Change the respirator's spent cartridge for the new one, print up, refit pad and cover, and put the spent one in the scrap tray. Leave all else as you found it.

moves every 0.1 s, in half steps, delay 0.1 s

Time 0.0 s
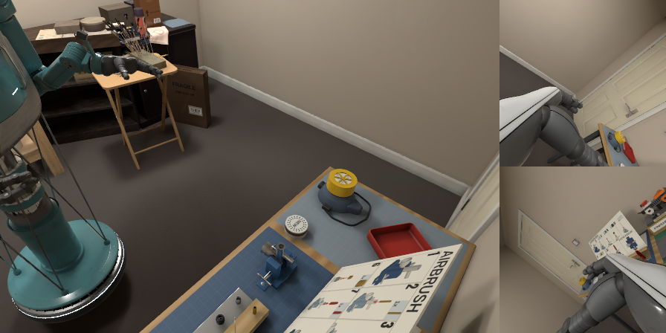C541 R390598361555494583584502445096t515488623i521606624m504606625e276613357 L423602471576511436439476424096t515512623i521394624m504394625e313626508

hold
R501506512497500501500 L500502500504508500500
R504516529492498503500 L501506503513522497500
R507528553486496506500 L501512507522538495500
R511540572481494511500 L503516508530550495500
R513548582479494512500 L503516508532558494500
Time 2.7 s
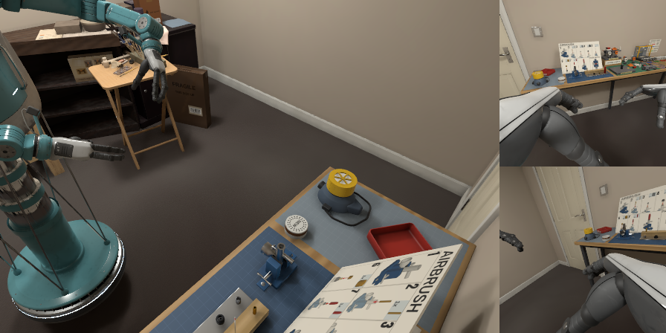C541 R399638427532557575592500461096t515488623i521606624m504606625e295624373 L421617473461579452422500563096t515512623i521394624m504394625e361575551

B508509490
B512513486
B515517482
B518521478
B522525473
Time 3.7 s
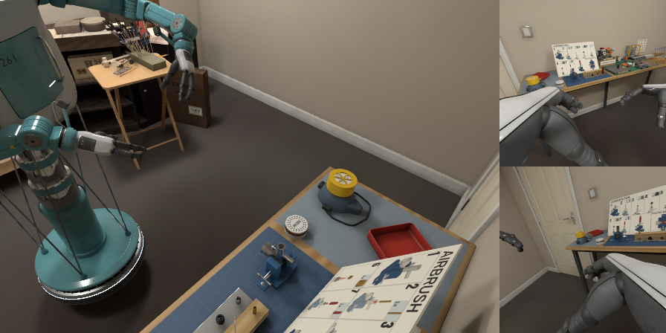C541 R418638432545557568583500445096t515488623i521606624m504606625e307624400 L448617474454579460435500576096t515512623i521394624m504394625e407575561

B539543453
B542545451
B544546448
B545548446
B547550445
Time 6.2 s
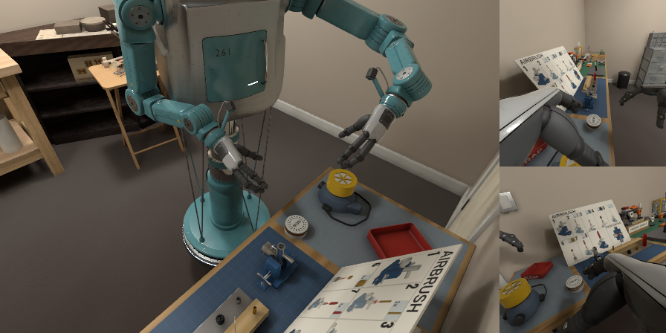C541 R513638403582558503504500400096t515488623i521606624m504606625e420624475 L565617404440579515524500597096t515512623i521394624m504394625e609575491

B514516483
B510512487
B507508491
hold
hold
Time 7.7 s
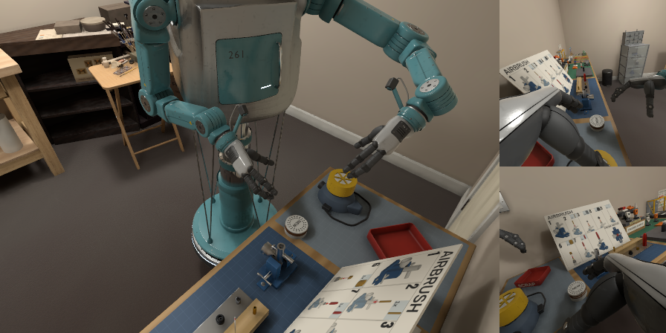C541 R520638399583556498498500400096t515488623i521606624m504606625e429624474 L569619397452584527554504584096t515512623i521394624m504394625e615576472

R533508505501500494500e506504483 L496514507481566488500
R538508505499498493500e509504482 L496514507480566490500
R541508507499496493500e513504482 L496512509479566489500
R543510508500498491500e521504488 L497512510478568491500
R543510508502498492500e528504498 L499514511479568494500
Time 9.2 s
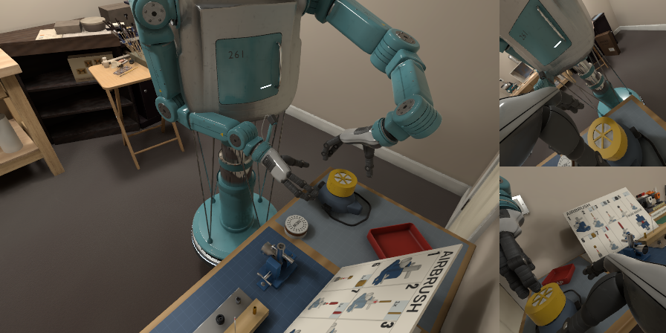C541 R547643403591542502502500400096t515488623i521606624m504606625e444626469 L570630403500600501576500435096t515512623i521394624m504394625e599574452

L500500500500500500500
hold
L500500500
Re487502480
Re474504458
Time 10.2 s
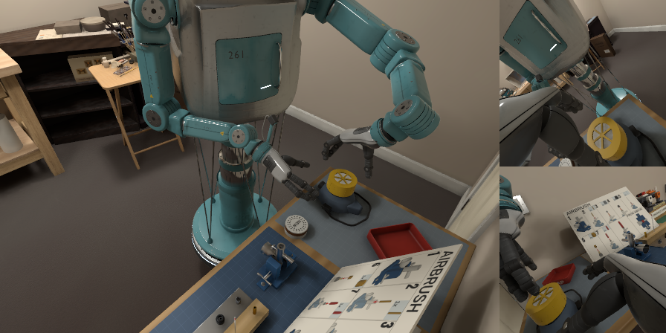C541 R547643403591542502502500400096t515488623i521606624m504606625e435626452 L570630404500600500574500433096t515512623i521394624m504394625e599574452

Re480486428
R503502499e488484429 L500502500t500498501i500502501m500503500
R520514501e513492460 L499514502t500496501i500505501m500505500
R541530503e542502496 L501528503t500496501m500505500
R558540504e562508515 L500540504t500496501i500502501m500501500
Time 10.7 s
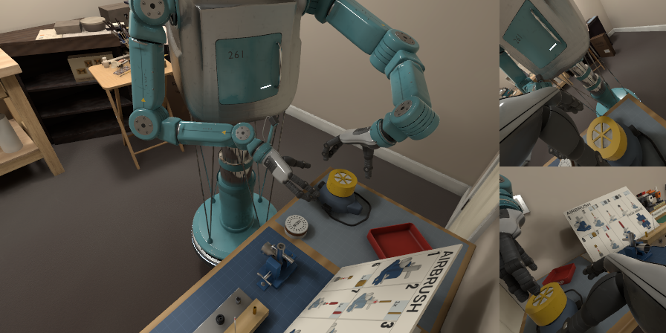C541 R549646403591542502502500400096t515488623i521606624m504606625e436623440 L570632404500600500574500433096t515509624i521398625m504397625e598575452

R563544504e571506520 L501546503t500493501i500503501m500501500
R561540504e569502519 L499544502t500499500i500501500m500501500
R555532503 L500536500
R547526501 L500530500
R538522501e545492500 L500526500
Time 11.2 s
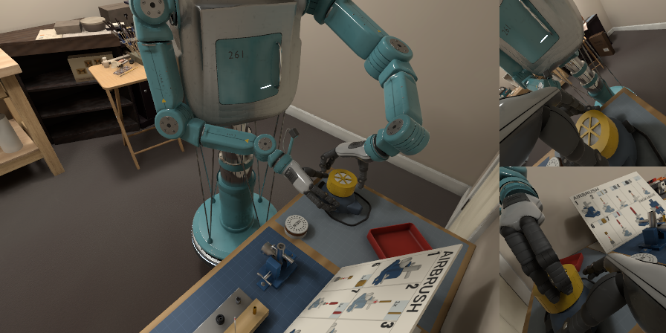C541 R564655404591542502502500400096t515488623i521606624m504606625e451624444 L570642404500600500574500433091t515505625i521401626m504399625e596579452

R521512502 L500516500
R506504501
hold
hold
Rt500502501i500498501m500497500 Lt500497500i500503500m499503500
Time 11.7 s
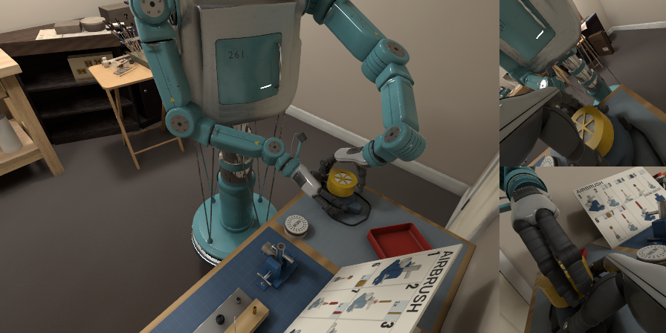C541 R569658404591542502502500400096t515488623i521606624m504606625e457623444 L570646404500600500574500433091t515507624i521400625m505400625e595580451

Rt500508501i500492501m500492500 Lt500491500i500508500m499508500
Rt500511501i500489501m500488500 Lt500487500i500512500m500512500
Ri500489500m500488500 Lt500488500i500511500m500512500
Rt500501500i500496500m500501500 Lt500497500i500501500m500501500
Rt500508502m500498501 Lt500487501i500507501m500502500
Rt500520502i499491502m500494501 Lt500475499i499515500m500505499
Rt501532501i499482502m500488500 Lt501469497i499520499m500509499
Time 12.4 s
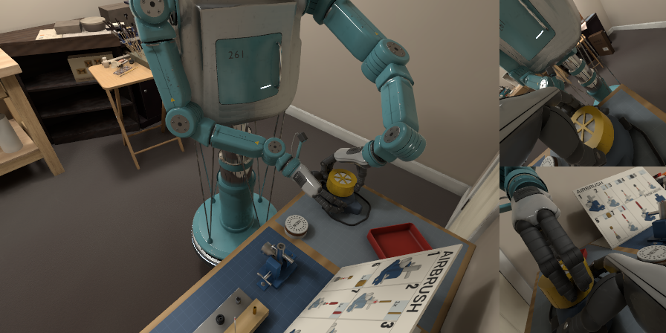C541 R569658404591542502502500400088t515495624i521596625m504600625e457623444 L570646404500600500574500433072t516496625i521409626m504410625e595580451

Rt501534500i499479502m500487500 Lt501471497
R501506498i499480501m500487500 Lt501469496i499521499m500511499
R501510498e503498490 L498500499500492500500
R500510500 L498500499500454500500
L498500499500414500500
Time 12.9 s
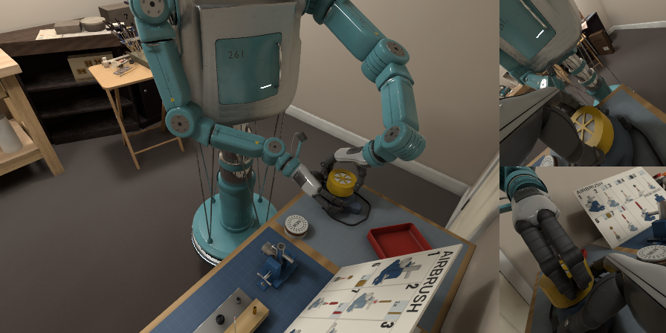C541 R569658404591541502502500400084t516498625i522595626m504599625e457623444 L570646404500600500576500435069t515495625i521411626m504411625e595580452

L500500500499394502500e571516587
L500500500497388501500
L501500498500388500500t504468496
L501500498500390500500
L501500498500396500500
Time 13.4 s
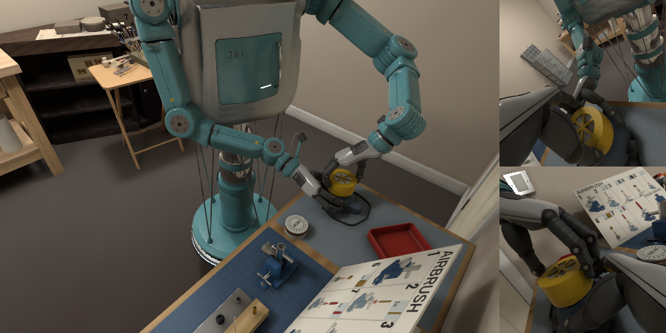C541 R569658404591541502502499400084t516498625i522595626m504599626e457623443 L570645404501600500598499521069t515495625i521411626m503411625e611584473

L500500500500402500500e518512563
L497500501499404502500e494546557
R500510500 L496500500499400502500e467576553
L498500499500396500500e452582534
L501500498500392500500
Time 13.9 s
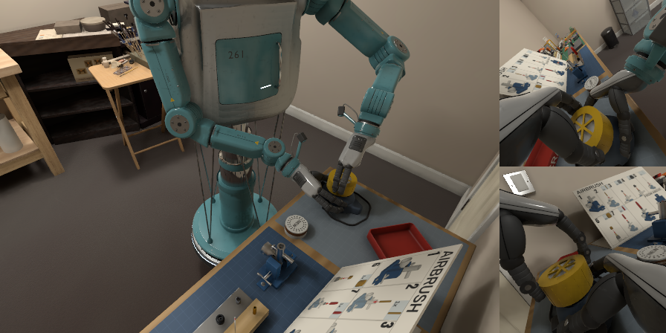C541 R569658404591541502502499400084t516498625i522595626m504599625e457623443 L570645405500600500542500591069t515495625i521411626m503411625e613593490

L501500498500388500500
L501500498500388500500
L501500498500388500500
L501500498503388499500
L498498499503412499500t501469496m501510499e424526446
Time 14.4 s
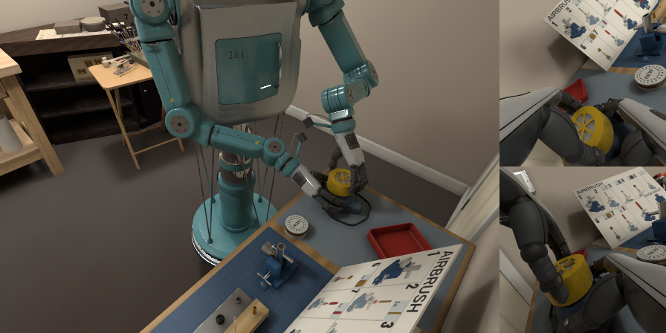C541 R569658404591541502502499400084t516498625i522595626m504599625e457623443 L570645404499600499446500584069t516495625i521411626m503411625e595611487

Rt499532499 L498500499503456499500
hold
R500510500
hold
Lt501484500i500511500m500505500
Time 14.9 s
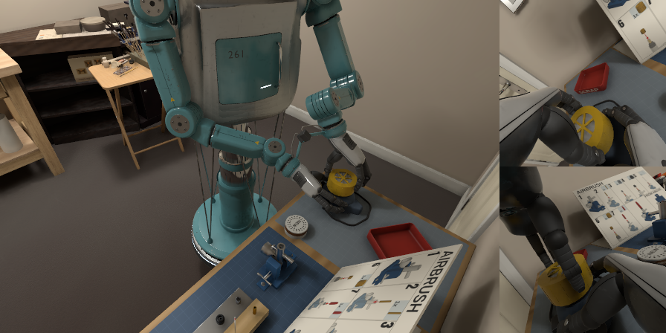C541 R569658404591541502502499400084t516498625i522595626m504600625e457623443 L570645404500600500417500556069t515495625i521411626m504411625e585614481

Lt500501500i500501500m500501500
L500500500500502500500i500499500m500499500
L500500500500504500500t500501500i500499500m500498500
Lt500501500i500498500m500498500
L500500500500502500500t500502500i500498500m500497500
L500500500500504500500t500507500i500493500m500494500
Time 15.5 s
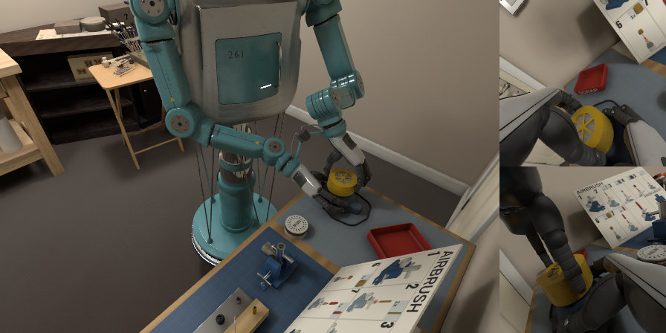C541 R569658404591541502502499400084t516498625i522595626m504600625e457623443 L570645404500600500418500558076t515498625i521407625m503408625e585614481

Rt498532499m500487500 Li500493500
L501502498500526500500i500496500
L501502498502568501500t500501500i500501500m501499500
L503500499502598501500
R500510500501500503500 L502500501500608500500e590446547
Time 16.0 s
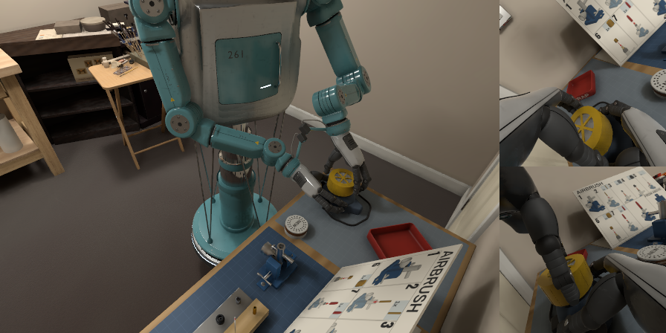C541 R569658404591541502502499400084t516498625i522595626m505599625e457623443 L570645404500600501443500582087t515504625i521402626m504403625e591612485

L500500500499610502500
L502500501501610503500
L503500499501608503500
L501500498499606502500e547432477
L501500498499602502500e538428456
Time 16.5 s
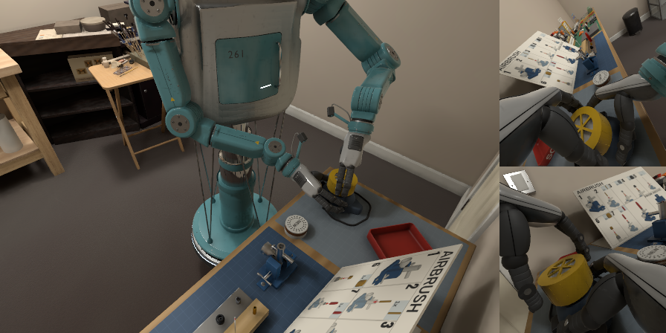C541 R569658404591541502502499400084t516498625i522595626m505599625e457623443 L569645405501600501539499592086t515504625i521403626m504403625e611596491

L505498498501596503500
L506498496501596503500
L501500498501602503500
L499498497499608502500
L499498497500610500500
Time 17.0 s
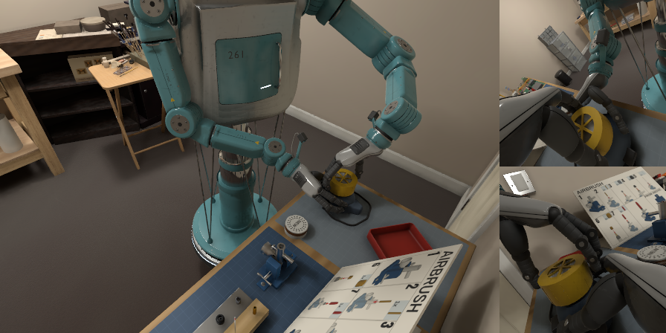C541 R569658404591541502502499400084t516498625i522595626m505599625e457623443 L570645405500600500597500524086t515504625i521403626m504403625e612586477

L501500498500610500500
Rt497532499m500487500 L501500498500608500500e435474407
L501500498501598498500
L503500499501560498500
L502502501501522498500
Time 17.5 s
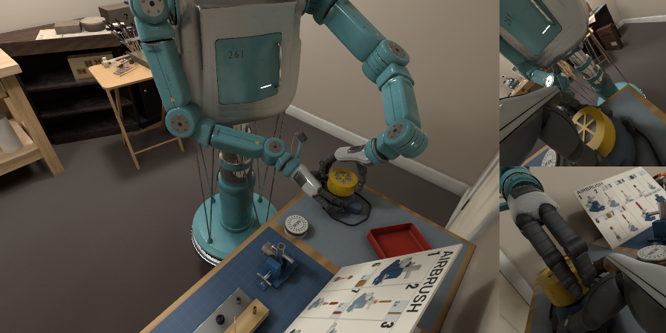C541 R569658404591541502502499400084t516498625i522595626m505599625e457623443 L569645404499600500577501436086t515504625i521403626m504403625e597582454

hold
hold
hold
hold
hold
L502502496
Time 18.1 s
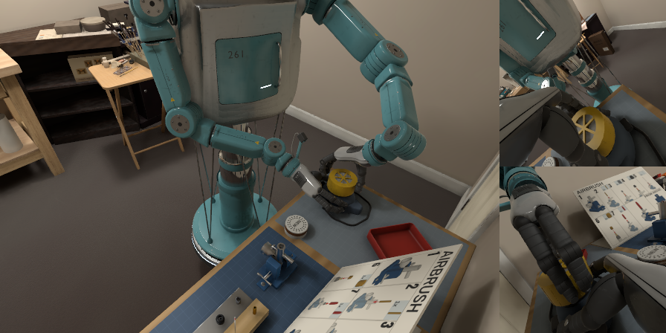C541 R569658404591541502502499400084t516498625i522595626m505599625e457623443 L570645405500600500574500433086t515504625i521403626m504403625e595581452

hold
hold
hold
Lt500495500i500506500m500506500
Lt500489500i500511500m500511500
Lt500489500
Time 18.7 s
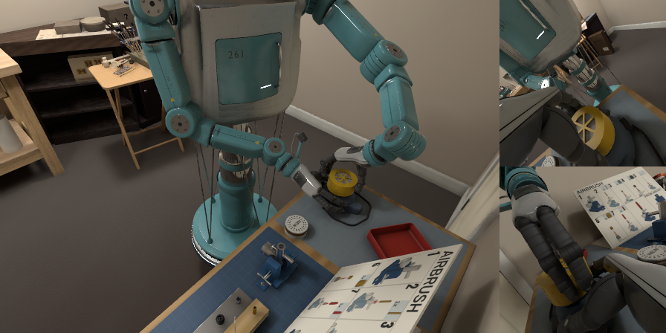C541 R569658404591541502502499400084t516498625i522595626m505599625e457623443 L570645404500600500574500433077t516500625i521408626m504408625e594581452

Li500504500m500502500
Lt500483500i500509500m500503499
Lt501471498i499517500m500507499
L502500501500472500500t502470498i499518500m500508499
L502500501500428500500t502468496i499522499m500511499
L502500501500398500500e567518580
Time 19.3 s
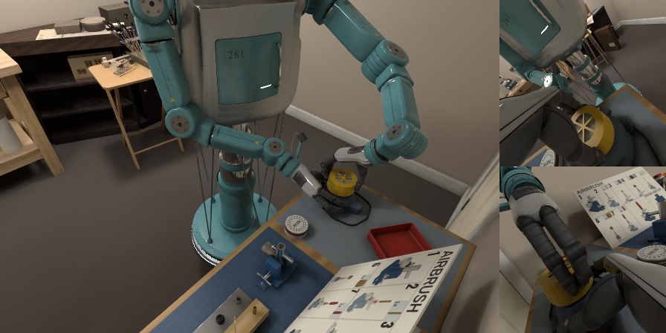C541 R569658404591541502502499400084t516498625i522595626m505599625e457623443 L570645404500600500584500445069t515495625i521411626m504411625e596582453

L502502501500390500500
L500502500500390500500
L500500500500390500500
L500502500500392500500t503470497i500520499
L499502502499396502500t503471497m500509499e517526578
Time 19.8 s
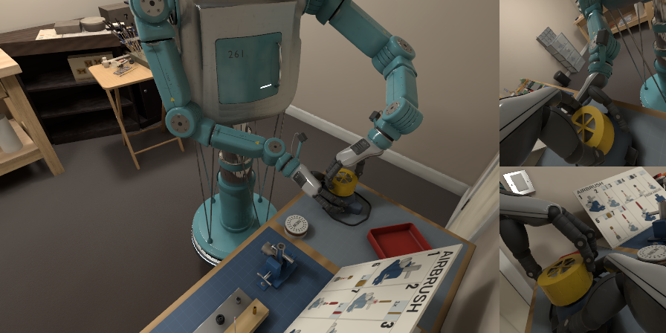C541 R569658404591541502502499400084t516498625i522595626m505599625e457622443 L570645404501600501587499550069t515495625i521411626m504412625e613586480

L497502501497398501500t503473497i499519499e489558571
L497502501500396500500i499518499e467574557
L498502499501394498500
L498500499501390498500t503474498
L498500499498388499500t503475498i500517499m501508499
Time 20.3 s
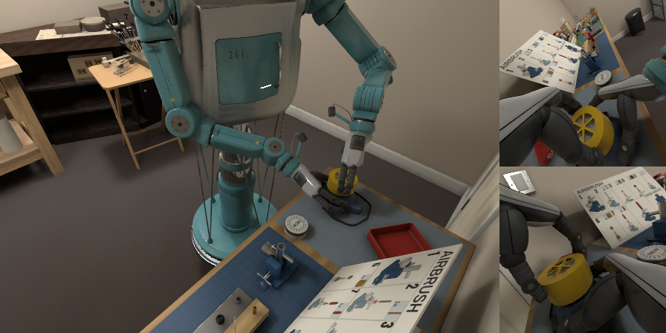C541 R569658404591541502502499400084t516498625i522595626m505599625e457623443 L570645404500600501518499598069t515495624i521411626m503412625e609599492

L499500497498388499500t503476498i500516499
L499500497500388500500t503477499m501507500
L499500497501388498500i499515500
L498500499501406498500t503477499i499514500m500506500
L498500499501448498500
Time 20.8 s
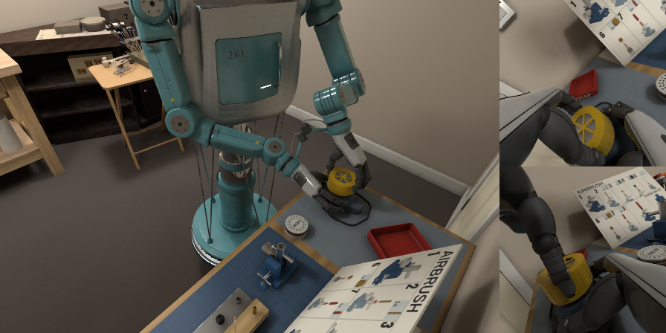C541 R569658404591541502502499400084t516498625i522595626m505599625e457623443 L570645404500600499421500562069t514496624i521412626m504412625e583616483

Lt504475498i500515499m500507499
Rt496532499m501487500 Lt504474498i500517499m501508499
hold
Lt502484500i500510500m500505500
Lt500497500i500502500m500501500
L499500497500502500500t500501500i500499500m500499500
L499500497500504500500t500501500i500498500m500498500
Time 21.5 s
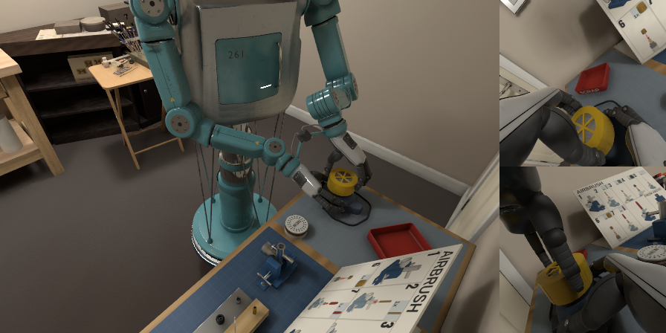C541 R569658404591541502502500400084t516498625i522595626m506599625e457623443 L570645404500600500417500556071t515497624i521411625m504412625e581616482

Lt500502500i500498500m500498500
L500502500502504501500t500502500i500498500m500497500
L500502500502520501500t500506500i500494500m500492500
L501502498500560500500i500494500
L503502499500594500500t501503500i500496500
